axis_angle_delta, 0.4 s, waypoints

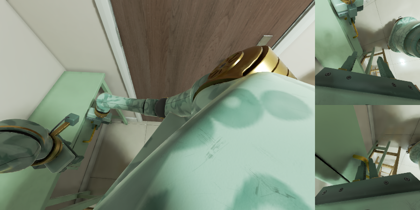R 538 -40 741, 23 57 -79, -71 -46 -54, 10. L 386 56 941, 21 0 -98, -98 6 -21, 60. Base. Camera 110 -57 1347, 32 -44 -84, -81 -59 0

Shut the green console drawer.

right position: 0.3 0.0 -0.2; rotation: -0.36 -0.84 -0.41 0.6; gripper: 2.6
left position: 0.1 0.0 0.0; rotation: -0.13 0.70 0.70 0.2
base: 0.0 0.0 0.0
